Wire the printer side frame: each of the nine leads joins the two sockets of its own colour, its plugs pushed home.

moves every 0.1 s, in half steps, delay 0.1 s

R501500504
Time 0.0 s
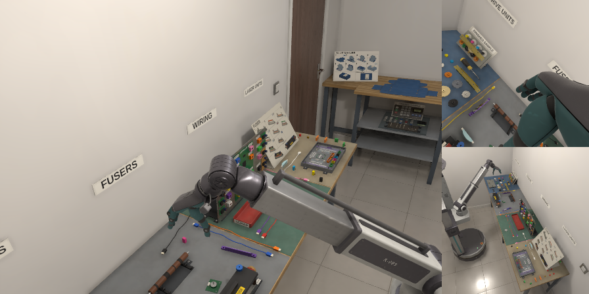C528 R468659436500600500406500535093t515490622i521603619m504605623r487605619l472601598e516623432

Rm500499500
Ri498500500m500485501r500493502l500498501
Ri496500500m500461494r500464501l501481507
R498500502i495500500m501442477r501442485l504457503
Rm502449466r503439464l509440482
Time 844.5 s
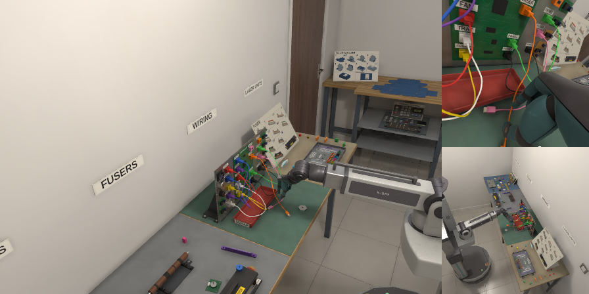C528 R558747590478597493482503598011t515526622i515569623m506536586r492532578l482532570e601701560

R510504508491466508500
R510504508490464510500
R510504508490464510500
R509506506489466508500
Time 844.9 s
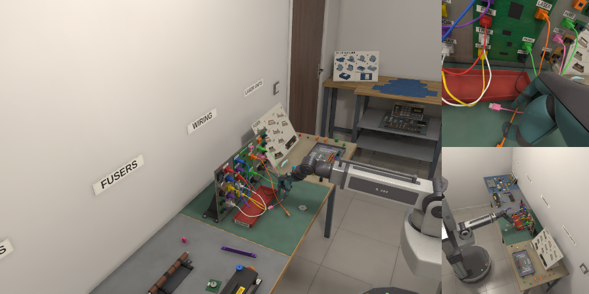C528 R560748591476594478453508588011t515526622i515569623m506536586r492532578l482532570e612702570

R507506507489466508500
R508504509491466508500
R508504509491466508500
R507504507489464508500
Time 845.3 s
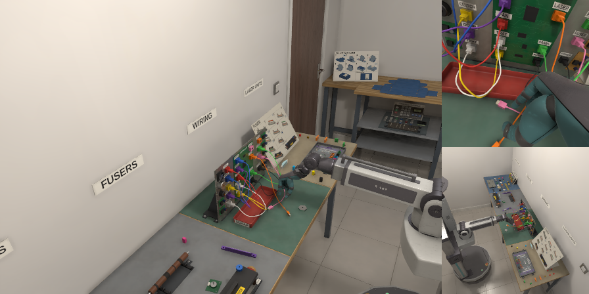C528 R562749592478591466432510572011t515526622i515569623m506536586r492532578l482532570e617704580

R507504507489464508500
R505506507490466510500
R505506507490466510500
R507504507491464508500
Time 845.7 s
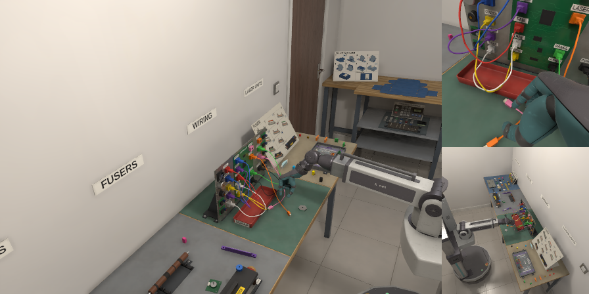C528 R564750593482587453415510551011t515526622i515569623m506536586r492532578l482532570e618707591

R507504507491464508500
R505506507489466508500
R505506507489466508500
R507504507489464508500
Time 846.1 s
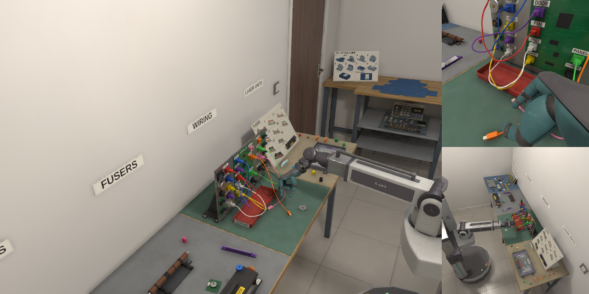C528 R566751594490582444404506526011t515526622i515569623m506536586r492532578l482532570e617711602

R507506507491464508500
R505506507491468506500
R505504505491474506500
R503502504495480505500
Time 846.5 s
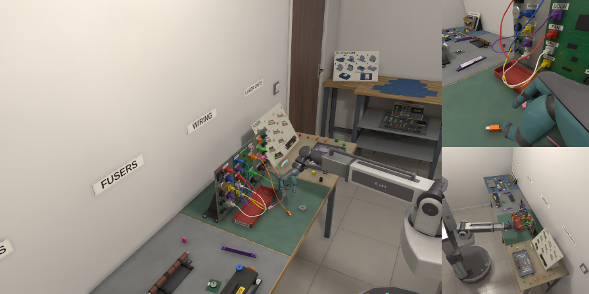C528 R568751595501578437400502501011t515526622i515569623m506536586r492532578l482532570e613714612

hold
R500502500498496500500
hold
hold
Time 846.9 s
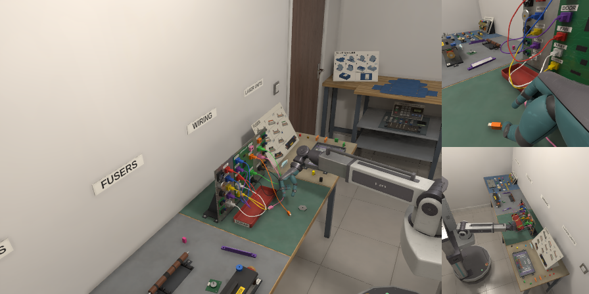C528 R569752595504577436400499494011t515526622i515569623m506536586r492532578l482532570e612715614

R499510492500496498500
R496522480500490498500
R496532468500484500500
R499538462500480500500
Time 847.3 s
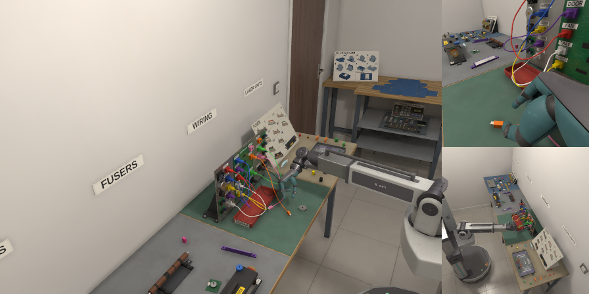C528 R569754593507577436400500490011t515526622i515569623m506536586r492532578l482532570e611717613

R500542464500482500500
R499544470500484500500
R499540482500490500500
R499534494
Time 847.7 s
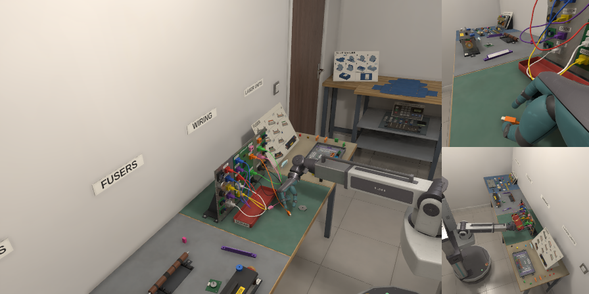C528 R569764584516577438403500476011t515526622i515569623m506536586r492532578l482532570e606726609

R502524502
R507516503
R511508504
R513502506
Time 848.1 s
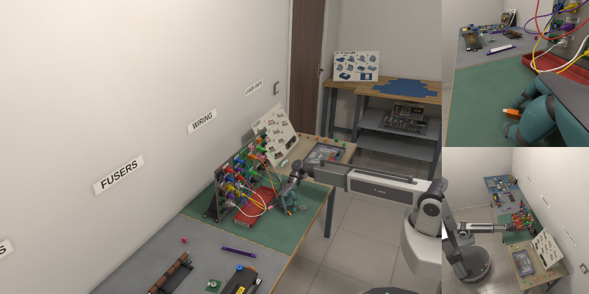C528 R570769584516576438403500475011t515526622i515569623m506536586r492532578l482532570e607729609

R513500506
R511500504
R505500503
hold
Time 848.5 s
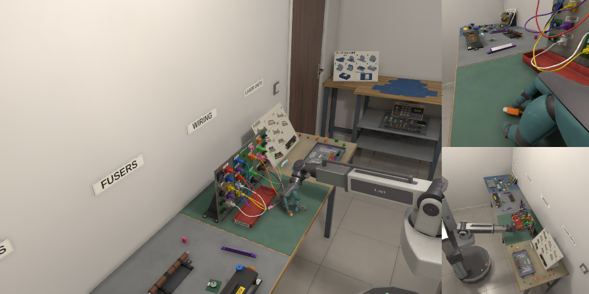C528 R573769585516577438403500475011t515526622i515569623m506536586r492532578l482532570e609729610

hold
hold
R507500503
R511500504
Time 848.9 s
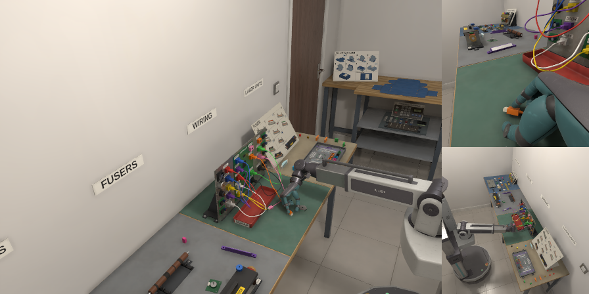C528 R572769585516577438403500475011t515526622i515569623m506536586r492532578l482532570e609729610

R509502503
Ri499499500
hold
hold
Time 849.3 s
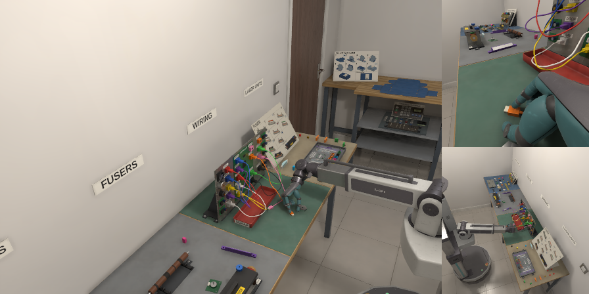C528 R574769586516577438403500475011t515526622i515568623m506536586r492532578l482532570e611729610

R492498501500498500500
R486494501500496500500
R480498502500494498500i500500499
R480504502500494498500i500501500
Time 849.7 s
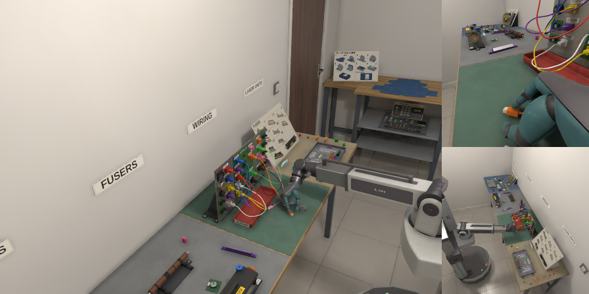C528 R572768586518577438404500473010t515526622i515568623m506536586r492532578l482532570e608729611

R486512501i500501500
R496516501
R500516502
R500512502
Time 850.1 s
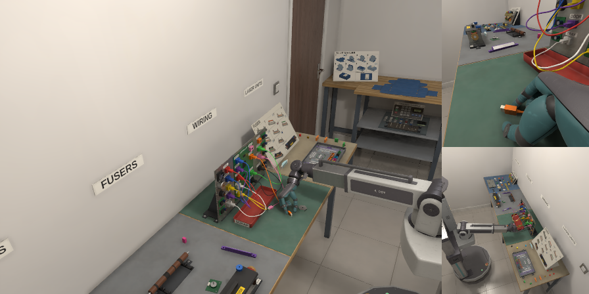C528 R570770586519576438404500471011t516527622i515569623m506537587r492532578l482532570e605731611

Rt498499500
hold
Rt497499500
Rt498504499i500496499r500499499
Rt499511497i501490498m501498496r500499496l501499497
R495510497502498500500t500517495i502483496l502499496
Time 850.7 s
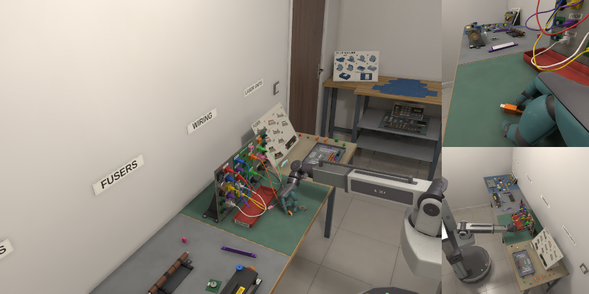C528 R570770586518576438404500471010t517527622i516569623m506537587r492532578l482532570e605731611

R493510495m500498496r500499496
R493510493t500507498m500498496r500499496l502500496
R495508495500498498500t498491503i498507501m500502504r499500503l499501504
Rt499498501i500502500m500501503r499500502l500501503
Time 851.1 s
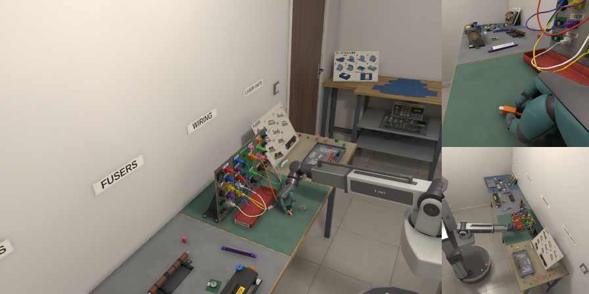C528 R568771585519577439405500470000t516538619i516560621m507534582r492530574l483531566e603731611

R499508496t500506498i501496499m500500498r500500497l501500500
Rt500509497i501493498r500499496l502499496
Rm500498496r500499496
Rm500499496r500499496l501500496
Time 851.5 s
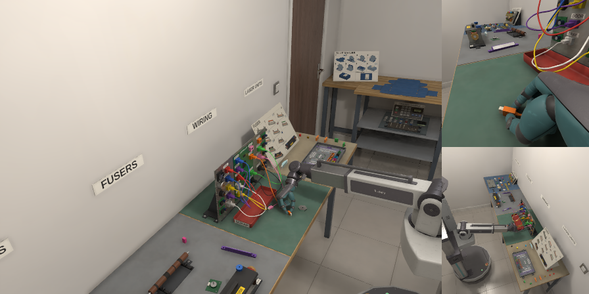C528 R568771585519577439405500470000t517539619i517560621m507534581r492530573l483531565e603731611

R500506498m500499496r500499496l501500496
R499496496i501493499m500499496r500499496l501500496
R497482496t500508497m500499496r500499496l501500497
R494466499t500506499i500494499m500499496r500499496l500500497
R494458499t500502500i500498499m500499496r500500496
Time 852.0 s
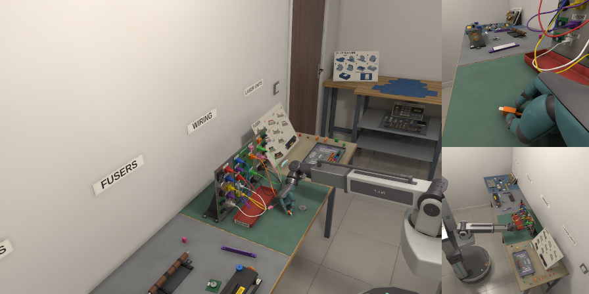C528 R568769585519577439405500470000t516540619i517560622m507533576r492529569l483530560e603730610

R496466499t500501501i500499500m500500497
R496478501
Ri500498500r500501498l501501501
R498498500t500505499i500495499
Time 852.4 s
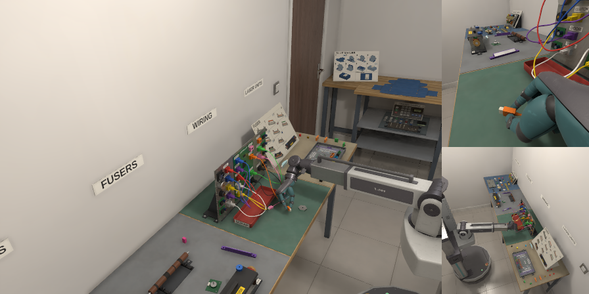C528 R567762585520577439405500470000t516539620i516562622m507532572r492529566l483530557e602724610

Rt500506499i501494499m500500501l501500502
Ri501494499
Rt500507499
Rt501507498i501494499
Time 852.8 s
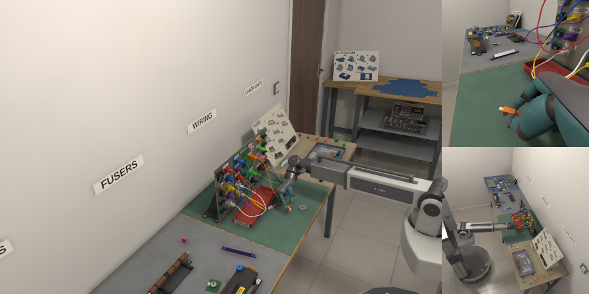C528 R567762584520577439405500470000t515540621i516561622m507532572r492529566l483531558e602724610

hold
R500502502
hold
R500500502
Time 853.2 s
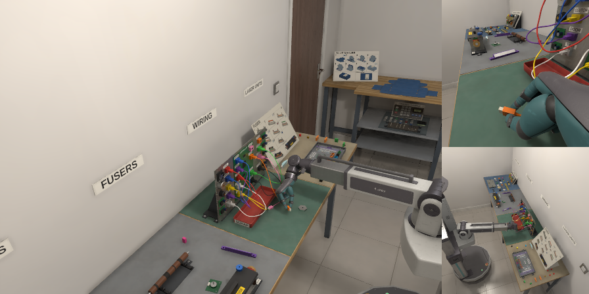C528 R567762585520577439405500470000t516540622i516561622m507532572r492529566l483531558e602724610

hold
hold
R501486506499508496500t501509496i501493498
R502470512498518490500m500500499l501500500
R503460516496528487500i501492498m500500498r500500497
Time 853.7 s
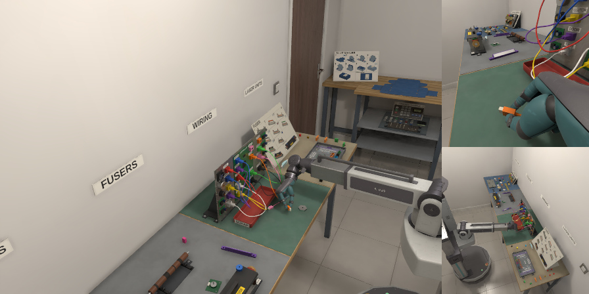C528 R568760585519576438403502474000t516541621i516561622m507532572r492529566l483531558e604721611

R503454518496532487500i501491498l500500499
R503452518495532485500t501508497i501490498
R503452518495534485500t501510496i501487497
R503454518497534484500t501512495i502485496m500500499
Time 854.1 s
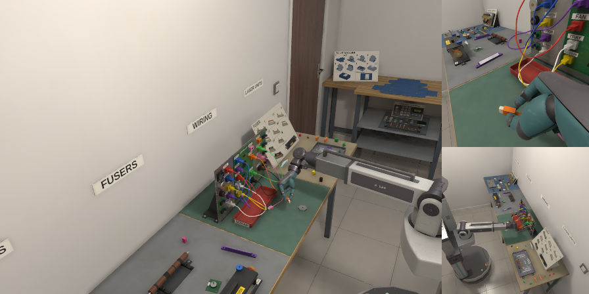C528 R568751588512573432401511494000t516541621i516562622m507532571r492529564l483531557e608714610

R503454518497532484500t502515493i503485495
R503452518495532485500t502517492i503483495
R505452517495534485500t503519491i503481494
R505454517495534483500t502518491
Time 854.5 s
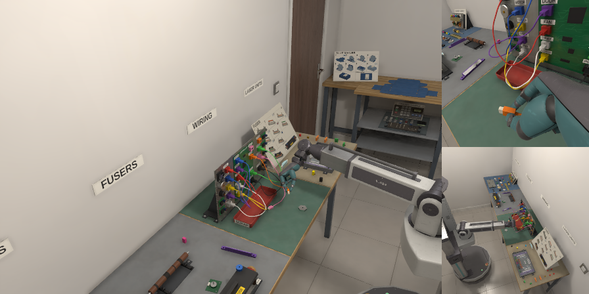C528 R569739592502569428405525521000t516542621i517561622m507533570r492529564l483531557e614701608

R503454516495532483500
R503456518495532485500
R504456520495534485500
R502458522493534485500
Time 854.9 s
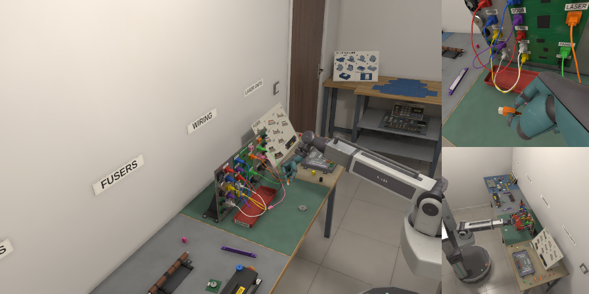C528 R569730596493567426415535540000t516542620i518561622m507533570r492529564l483531557e616693607

R500460522489532486500
R499464527487532486500
R497466529486532488500t503518492
R495470531484530489500
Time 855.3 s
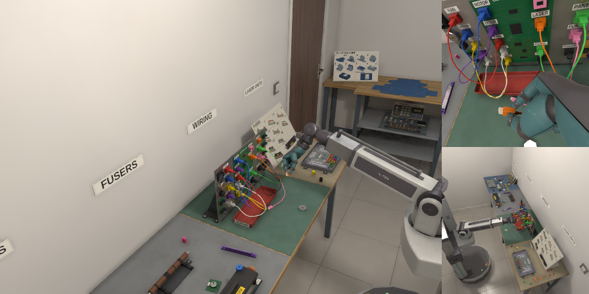C528 R570721601482563425432548556000t515542620i518561622m507533570r492529564l483531557e618684607

R494474534482530491500t504515493i501483495
R492480536480530491500t503509496i499490497
R493484538479530494500t503508497i499492498
R491488538477528496500
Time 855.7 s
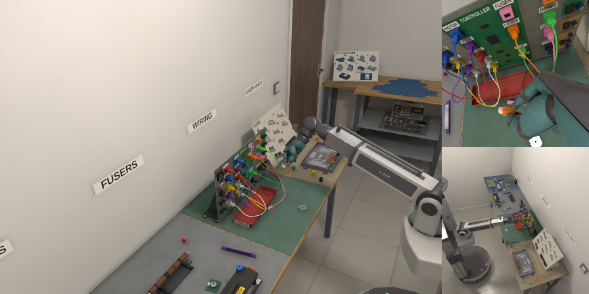C528 R568714609466553422453562563000t517541621i516561622m507533570r492529564l483531557e618679614

R491492538477528496500t501508497
R491496540477528496500i501492498
R491498538475526496500
R490498536475526498500
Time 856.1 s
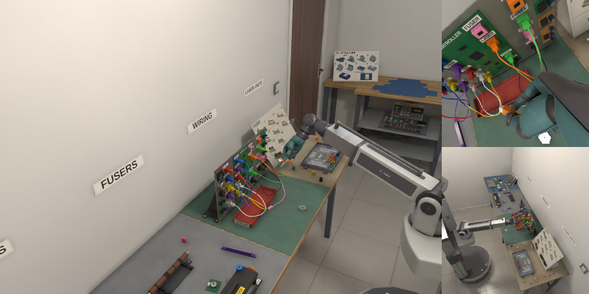C528 R566712617451540423468574559000t517541621i516561622m507533570r492529564l483531557e618680622

R490496536475528498500
R490496536475528498500
R490496536475526498500
R490496536473526499500t500509496
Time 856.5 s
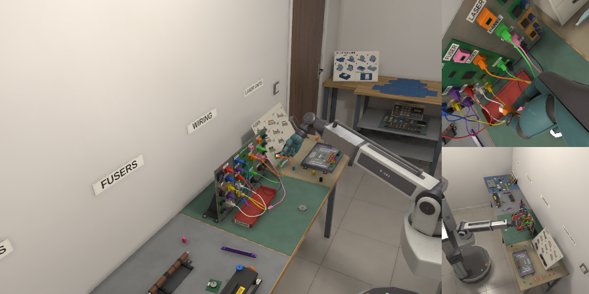C528 R563711625436527428480585549000t517541621i516561622m507533570r492529564l483531557e619682628

R490498536473528497500
R488498537475528496500t500510496i501491498
R488496537475526498500t501512495i502489497
R490494534475526498500t501514494i502487496
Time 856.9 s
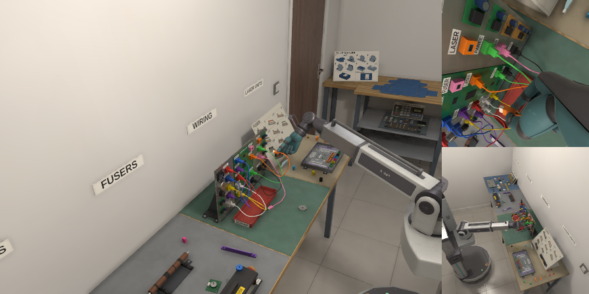C528 R561710632424516436489593536000t517541621i516561622m507533570r492529564l483531557e619683632

R490494534475528496500t501516493i502484496
R488496537475528498500t501517492i503482495
R488496537475528498500t502518491i504480494
R486496537475526498500i503480494
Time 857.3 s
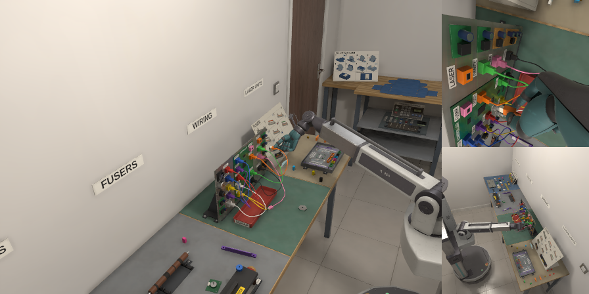C528 R558708641413506451496598519000t516542621i516561622m507533570r492529564l483531557e620684637

R483494540475526498500
R475498539481520497500i502481494
R466502537487514498500
R467504528
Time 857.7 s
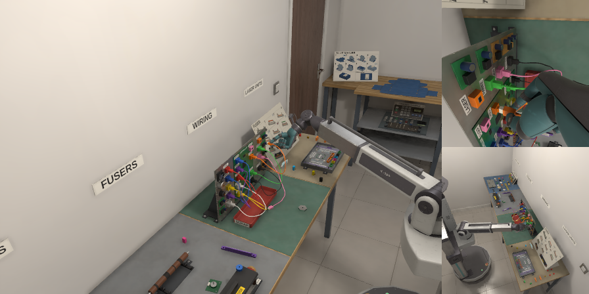C528 R553707651405500468500600501000t516541621i517560622m507533570r492529564l483531557e616684644

R475504517t502518492i501484495
R487502506t502512495i499490497
Rt501509496i498493498
hold
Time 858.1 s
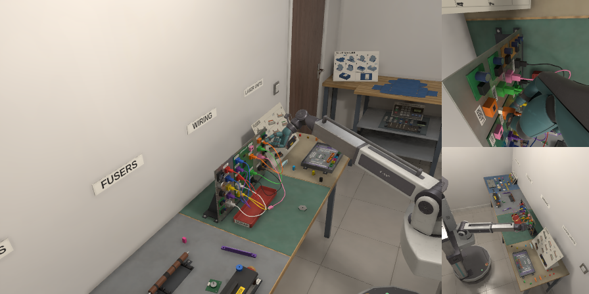C528 R549708654405500470500600500000t516542621i518561622m507533570r492529564l483531557e613685646

hold
Rt501508497
hold
R498498502500500498500
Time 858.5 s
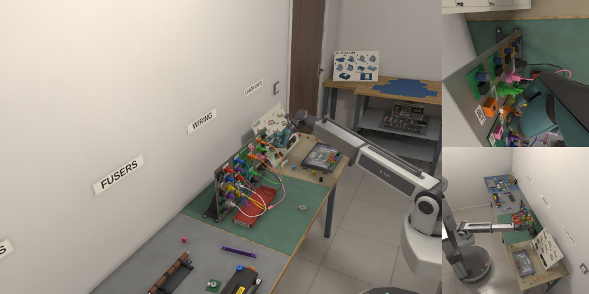C528 R549708654405500470500600500000t516542621i516562622m507533570r492529564l483531557e613685646

R497496505503500493500
R493494507504500489500
R491492508504500487500
R493494505502500489500
